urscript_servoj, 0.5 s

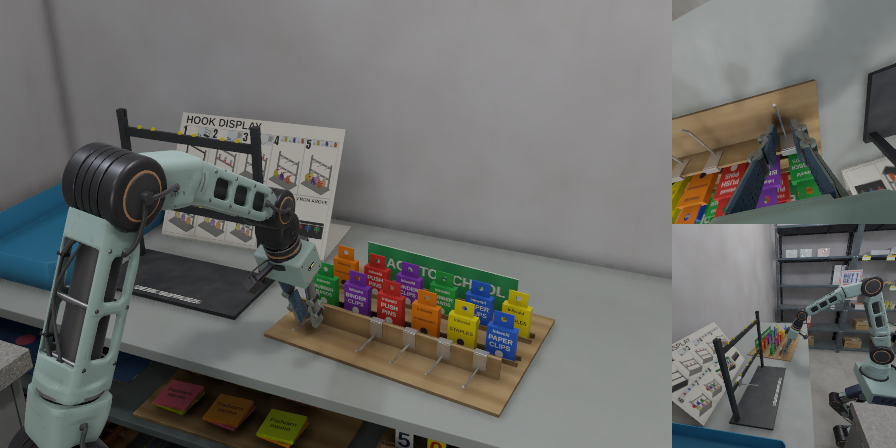R joints 19 16 16 106 -6 37 4, 578 -49 42, 37 -2 -93, 7 100 0, 24. Torso joints 191. Base. Camera -437 -622 780, 81 41 -43, 45 -89 -1
servoj([0.3295, 0.2778, 0.2741, 1.8487, -0.1125, 0.6424, 0.0690])
rq_move(211)
set_torso([0.191])
set_base([0.000, 0.000, 0.0000])

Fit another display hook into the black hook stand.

servoj([0.3282, 0.2824, 0.2727, 1.8504, -0.1146, 0.6357, 0.0702])
rq_move(255)
set_base([0.000, 0.000, -0.0004])
